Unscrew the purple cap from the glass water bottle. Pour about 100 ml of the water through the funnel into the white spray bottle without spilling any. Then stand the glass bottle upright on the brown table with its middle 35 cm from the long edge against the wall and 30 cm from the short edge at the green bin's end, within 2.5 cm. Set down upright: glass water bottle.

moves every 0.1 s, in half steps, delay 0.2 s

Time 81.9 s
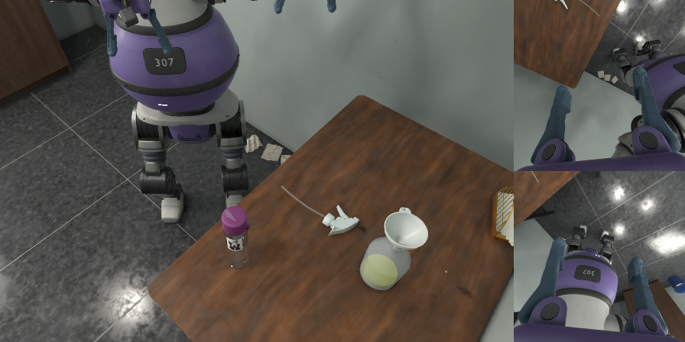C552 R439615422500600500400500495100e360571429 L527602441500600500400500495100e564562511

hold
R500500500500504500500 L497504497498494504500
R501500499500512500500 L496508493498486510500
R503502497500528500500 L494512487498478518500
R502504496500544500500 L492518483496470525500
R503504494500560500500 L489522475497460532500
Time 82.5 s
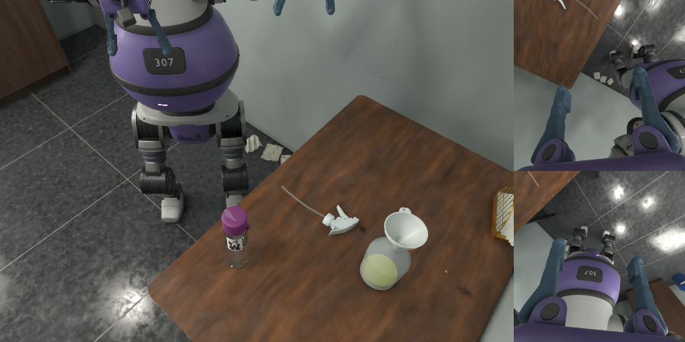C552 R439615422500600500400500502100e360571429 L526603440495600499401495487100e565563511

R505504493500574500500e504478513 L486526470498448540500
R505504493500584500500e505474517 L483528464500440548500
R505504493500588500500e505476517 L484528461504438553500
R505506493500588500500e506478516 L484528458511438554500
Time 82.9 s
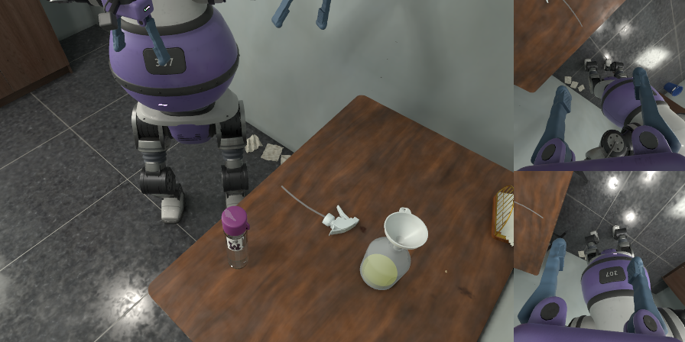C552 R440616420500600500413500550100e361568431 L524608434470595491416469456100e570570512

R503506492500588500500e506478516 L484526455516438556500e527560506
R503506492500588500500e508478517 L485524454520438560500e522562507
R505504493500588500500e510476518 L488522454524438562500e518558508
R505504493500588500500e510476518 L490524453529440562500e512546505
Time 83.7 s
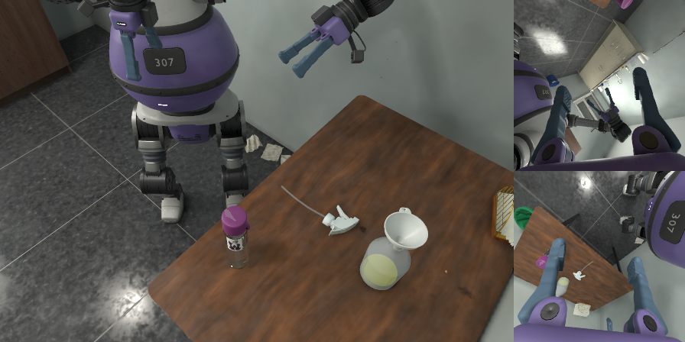C552 R442618417500600500530500595100e365558439 L518619414422549461526468409100e579594514

R505506493500586500500e517478522 L498530450545456567500
R505504493500588500500 L500534449547460568500
R506504492500588500500 L500538449547462568500
R505506493500588500500 L498542450549464569500
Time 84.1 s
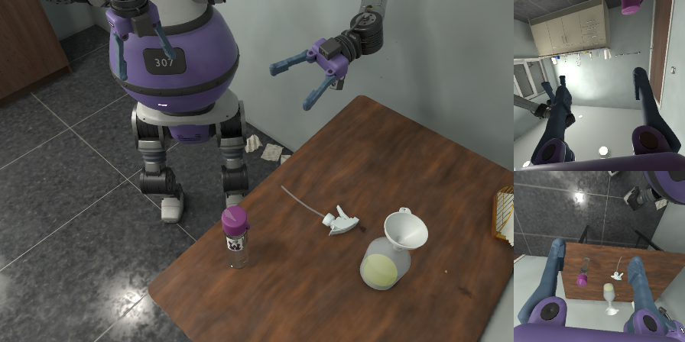C552 R443620415500600500583500556100e369553444 L518626403420524445560522423100e581602511

R502506493500588500500 L498544450550466571500
R503506492500588500500e528478528 L497548452552470569500
R505506493500588500500 L494554452553472571500
R505504493499588501500e520492517 L493556453553472571500
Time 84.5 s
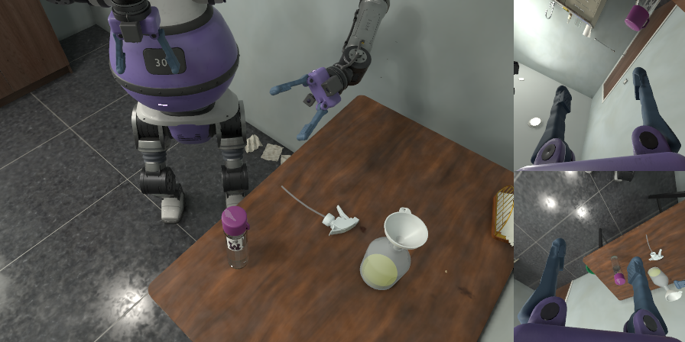C552 R444621414500600500600500492100e373549448 L517636392429507430548577458100e582615506

R505504493500588500500e512500505 L491562454554474569500
R503506492500588500500e510502499 L487564455554476569500
R503506492500588500500e507502496 L481568458556476568500
R505506493500588500500e510502499 L478576461557476570500
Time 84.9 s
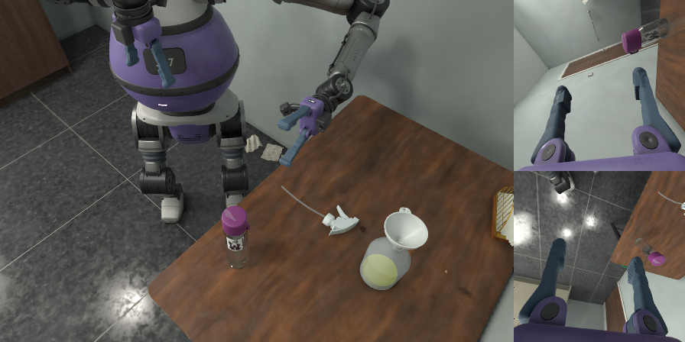C552 R445622412500600500573500431100e378547452 L515649381442503419502600502100e579632500

R503506494500588500500 L475578463559474568500
R503506494500582500500 L469582469560474567500
R503504494500574500500 L465584473559474565500
R503502494500556500500 L462584475559472563500
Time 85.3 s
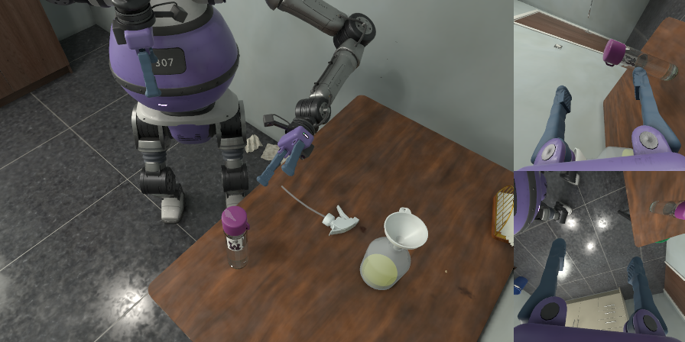C552 R446623411500600500514500401100e381546453 L510666373454513412449577538100e573649493

R502502496500536500500 L459586481559472557500
R500502497500522500500 L462574488550474546500
R500502500500514500500 L472556493538480533500
R500500500500508500500 L480538496527486521500
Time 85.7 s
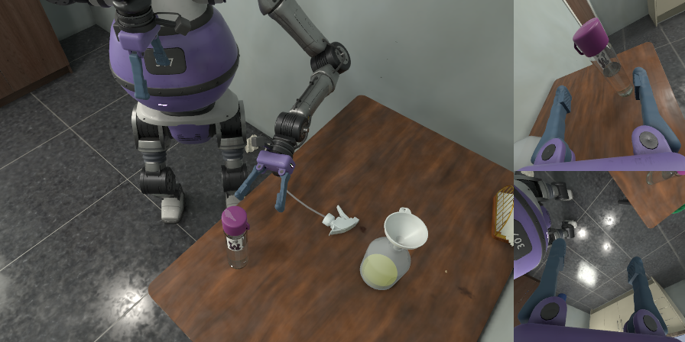C552 R446624410500600500477500403100e386545457 L501684368461533414415524547100e558669489

R500500500 L485526498521490514500
L490516498512494508500
hold
L500500500500498500500
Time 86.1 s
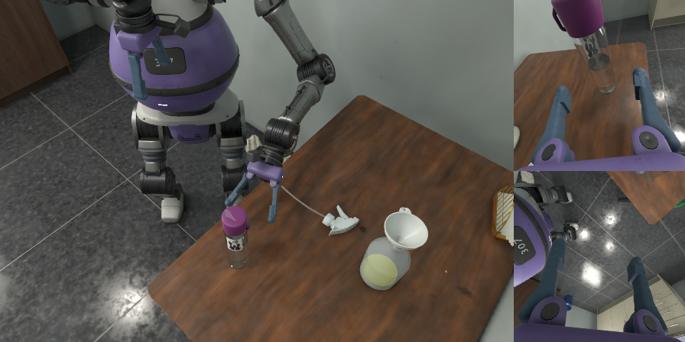C552 R446624410500600500471500404100e386545457 L496692367464544418409501540100e548677487

hold
hold
hold
L497504494
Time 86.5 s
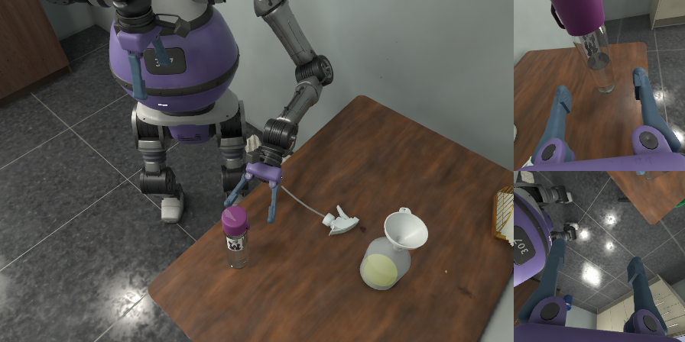C552 R446624410500600500472500404100e386545457 L496693367465544417408500539100e547678486

L494508484
L487516471
L482522457
L477528445
L475530442
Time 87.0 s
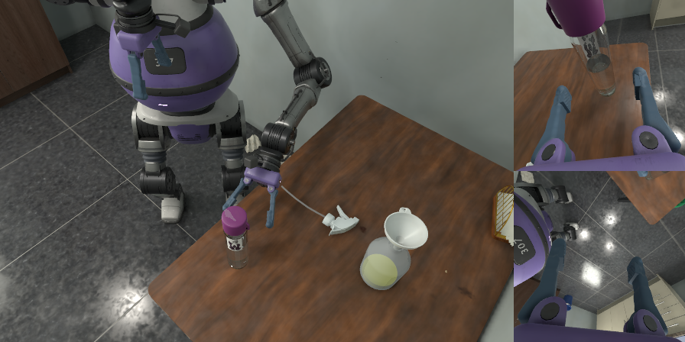C552 R446624410500600500472500404100e386545457 L495695364465544417408500539100e544678483

L479528449
L484522461
L489514473
L492508483
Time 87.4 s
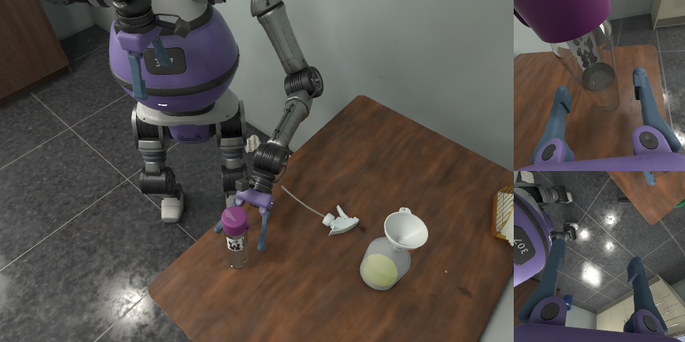C552 R446624410500600500472500404100e386545457 L490701352464544417408500540100e537679473

L496504493
L499502499
hold
L500500500500500500460
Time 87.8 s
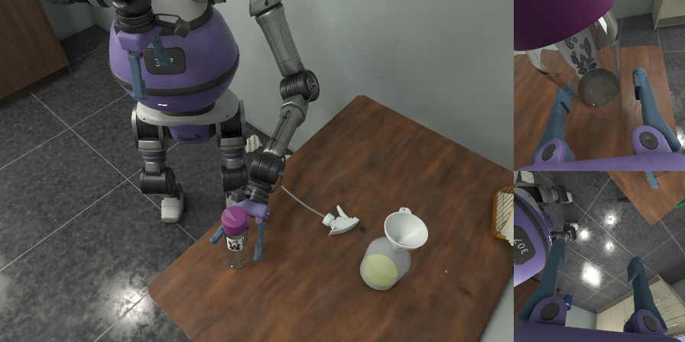C552 R446624410500600500472500404100e386545457 L488703348465544417408500539100e534678469

L500500500500500500460
L500500500500500500460
L500500500500500500460
L500500500500500500460
L500500500500500500460
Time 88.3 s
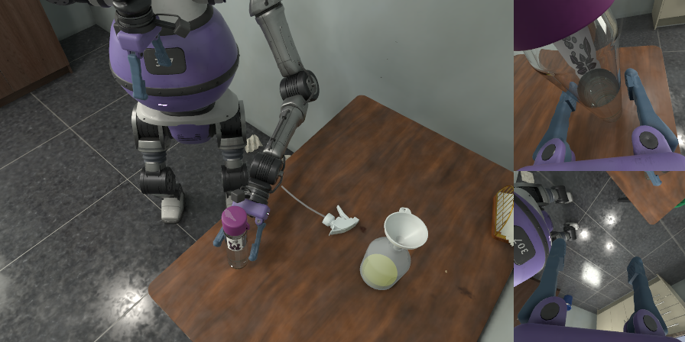C552 R446624410500600500472500404100e386545457 L488703347465544417408500539065e534678469

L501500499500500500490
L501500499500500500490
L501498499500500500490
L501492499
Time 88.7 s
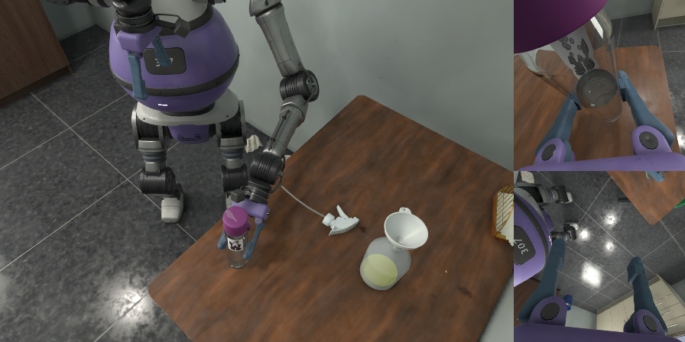C552 R446624410500600500472500404100e386545457 L488703347464544417408500540051e534678469

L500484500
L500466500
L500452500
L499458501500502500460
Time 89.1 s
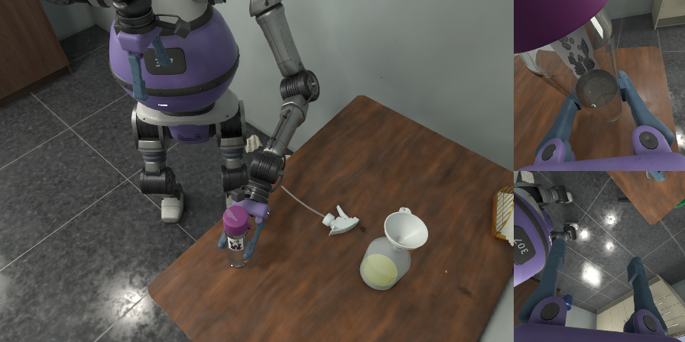C552 R446624409500600500472500404100e386545457 L488701347465544417408500539052e534678469

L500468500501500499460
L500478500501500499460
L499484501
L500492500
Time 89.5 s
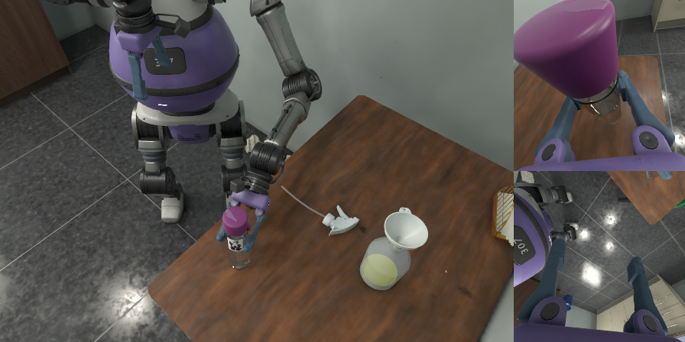C552 R446624409500600500472500404100e386545457 L488692347465544417408500539052e535677468

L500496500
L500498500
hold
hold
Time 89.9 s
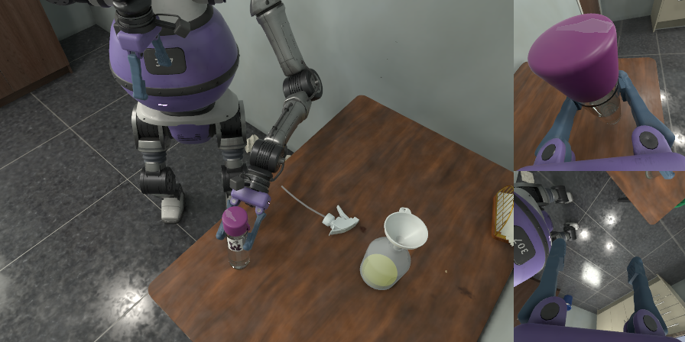C552 R446624410500600500472500404100e386545457 L488691347464544418408500540052e536676467

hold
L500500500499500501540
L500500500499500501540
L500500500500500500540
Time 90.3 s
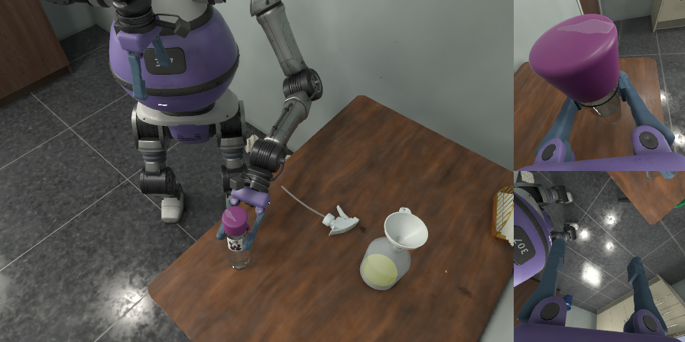C552 R446624410500600500472500404100e386545457 L488691347464544418408501540050e536676467

L500502500501500501536
hold
L500500500500500500500
hold
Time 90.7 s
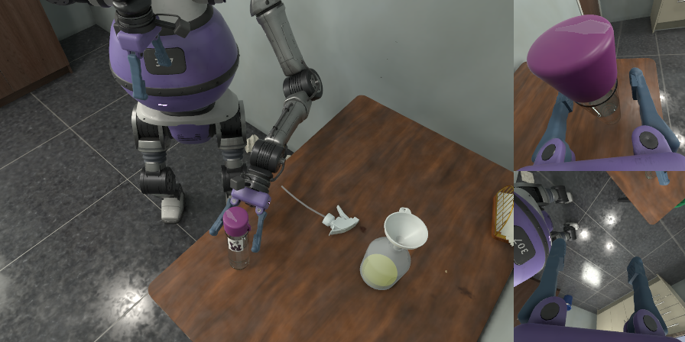C552 R446624410500600500472500404100e386545457 L488691347464544418408500540098e536676467

hold
L500504500
L501510501
L504522504
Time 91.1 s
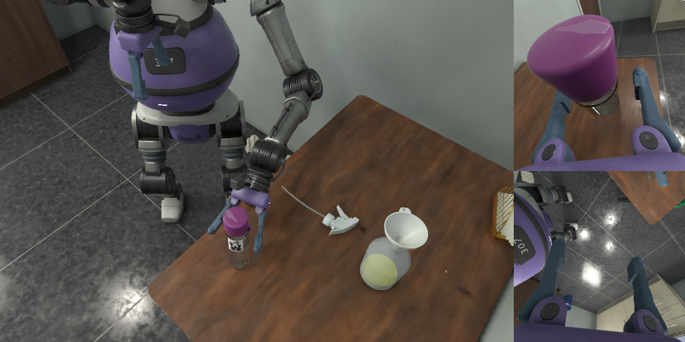C552 R446624410500600500472500404100e386545457 L488691347464544418408500540100e536676467

L507536507
L505544506
L504542502
L500532497
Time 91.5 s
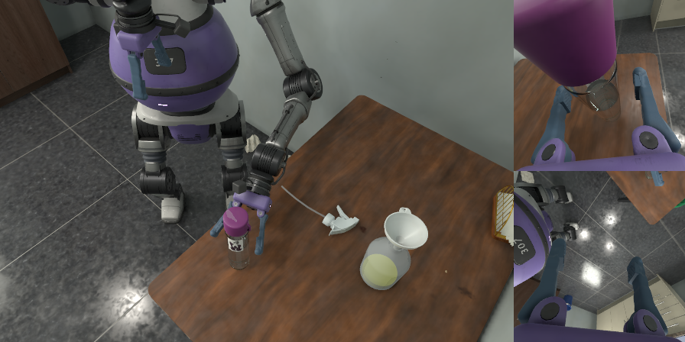C552 R446624410500600500472500404100e386545457 L489697349464544418408500540100e536677469

L497522494
L498510491
hold
L500500500
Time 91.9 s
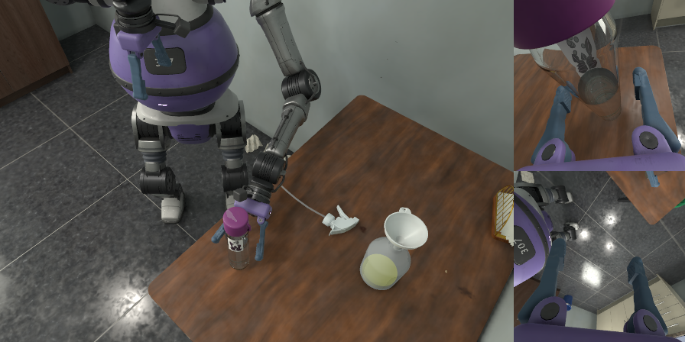C552 R446624410500600500472500404100e386545457 L489703348464544418408500540100e535678469

L501500501500500500460
L500500500500498500460
L500500500500500500460
hold
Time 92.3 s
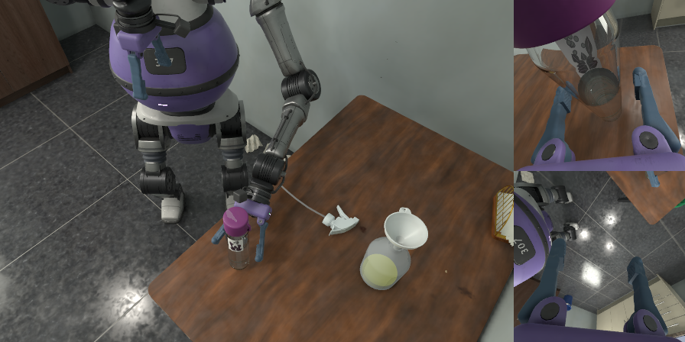C552 R446624410500600500472500404100e386545457 L489703347464544417408500540100e535677469

L501500499500500500460
L500500500500500500460
L500500500500500500460
L500500500500500500460
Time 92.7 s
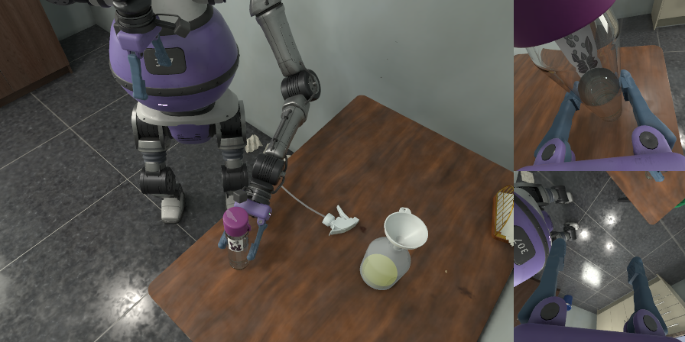C552 R446624410500600500472500404100e386545457 L489703347464544417408500540060e535678469

L500502500500500500490
L500502500500500500490
L500500500500500500490
L501494499
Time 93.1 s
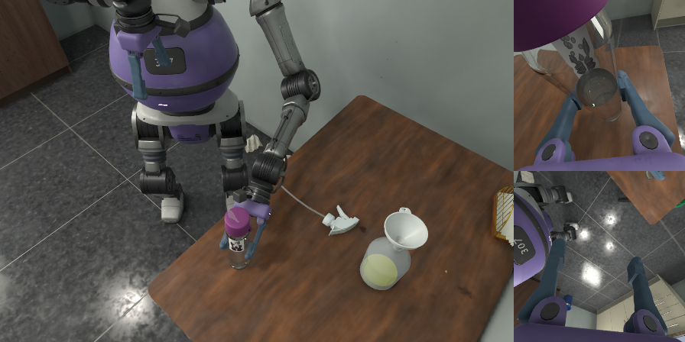C552 R446624410500600500472500404100e386545457 L489703347464543417408500540050e535678469

L501484499
L500466500
L500452500
L500452500
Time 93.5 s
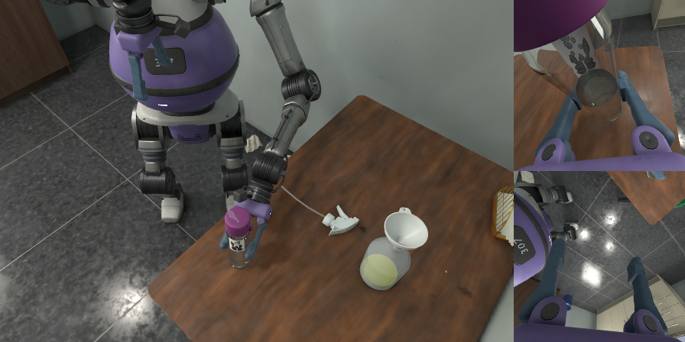C552 R446624409500600500472500404100e386545457 L489701347464544418408500540050e535677469

L500460500500500500500
L500472500
L500482500
L499488501
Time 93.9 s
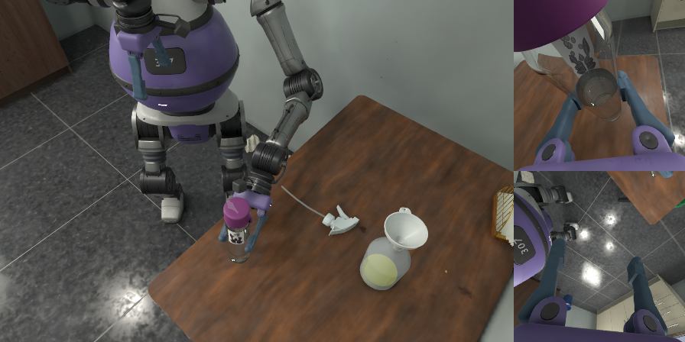C552 R446624409500600500472500404100e386545457 L489693347464544418408500540050e536676468

L499492501
hold
L500498500
hold
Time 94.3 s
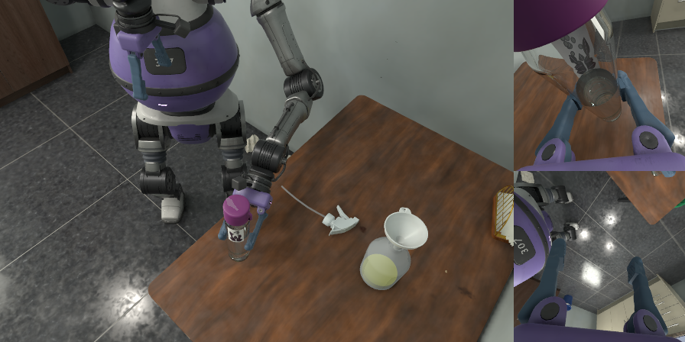C552 R446624409500600500472500404100e386545457 L489691347464544418408500540050e537676468

hold
hold
Le506494497
Le517486495
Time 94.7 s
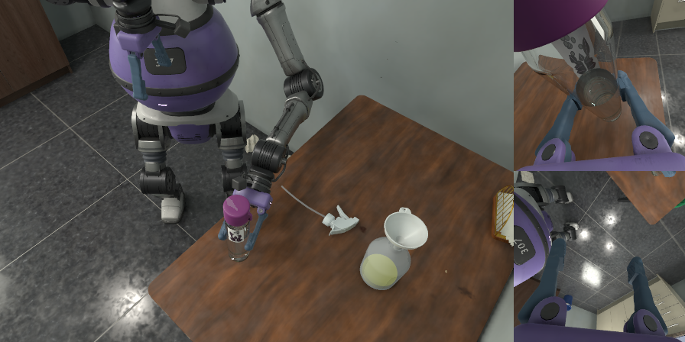C552 R446624409500600500472500404100e386545457 L489691347464544418408500540050e537676468

Le523480493
R503504494500502500500 L497492506
R509510486 L491488511
R517520471500504500500 L478488523501492499500
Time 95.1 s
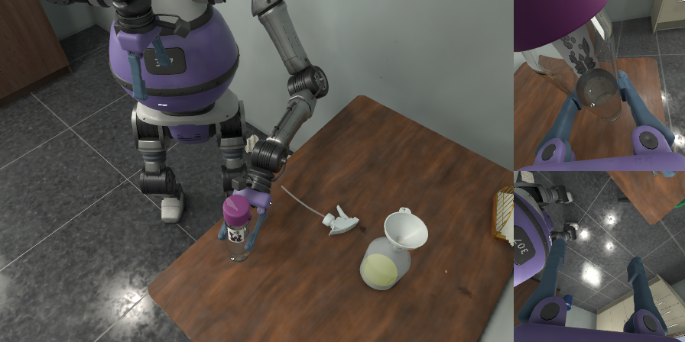C552 R446624409500600500472500404100e386545457 L489691347464544417408500540050e539673467

R525530456500506500500e522538456 L463488536500484500500
R534542442500506500500e524558438 L448494553500476500500
R540550431500508500500e526578428 L439496563500472500500
R542556427497510500500e527592425 L436496569500468500500
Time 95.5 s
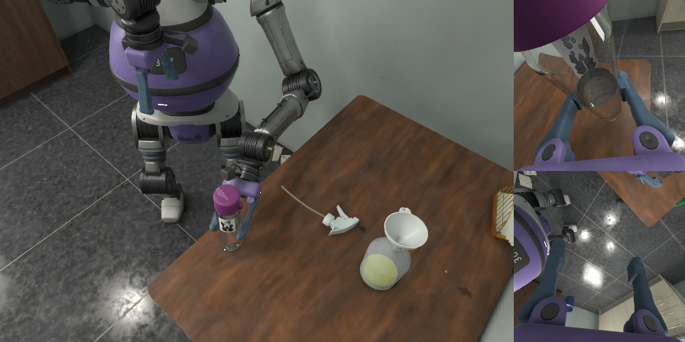C552 R451629402500600501468501405100e390550451 L483688354471544415405500532050e535678470

R542556427497510500500e529600434 L437498568500468500500e386552559
R534548437499508499500e530596449 L446498560499474501500e401536552
R527538452499508499500e525580464 L459498545499480501500
R519526467e521556481 L473498530500488500500
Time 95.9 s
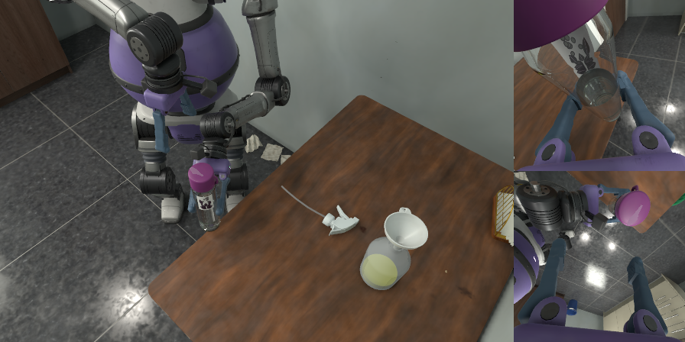C552 R460641386500600501462500408100e397570435 L469688368491544411401500510050e514690481

R511516479 L484498518500492500500
R505508490497502500500 L490498509
R503504494 L493498507500498500500
R501502499500500500500
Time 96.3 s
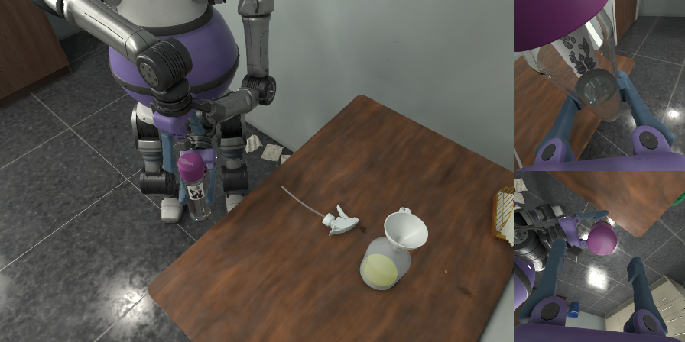C552 R463647379500600500459500409100e402583430 L464688374499544410400500501050e503694487

hold
hold
R500506500
R501514499500500500494 L503498500500500497500
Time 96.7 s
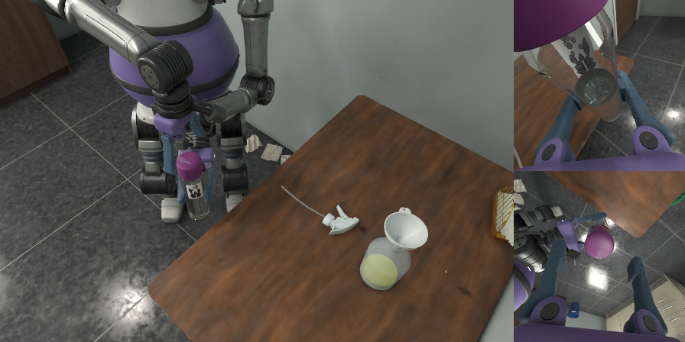C552 R463647379500600500459500409100e403584430 L464688374499544410400500501050e502694488

R501530499 L503498500
R501544499500500500490e496522490
R500550500e492530485
R501548499e494532487
